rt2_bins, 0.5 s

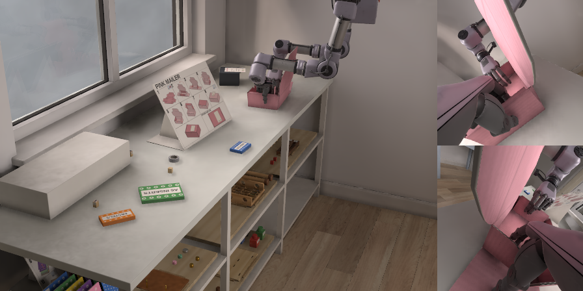R 370 -138 795, -2 1 -100, 9 100 1, 90, tips 15 -7 125, 25 98 126, 5 99 124, -15 99 122, -39 97 106. L 391 80 825, 1 -18 -98, 11 98 -17, 11, tips 14 -34 124, 22 -60 124, 5 -60 125, -12 -44 56, -27 -39 52. Base. Camera -44 2796 1793, 22 -89 -41, -97 -24 1

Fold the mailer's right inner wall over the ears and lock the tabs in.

0 128 128 128 128 128 128 24 128 128 128 128 128 128 128 128 128 128 128 128 128 128 128 128 127 126 126 128 128 255 128 128 128 128 128 128 128 128 128 128 128 128 128 127 127 128 128 128
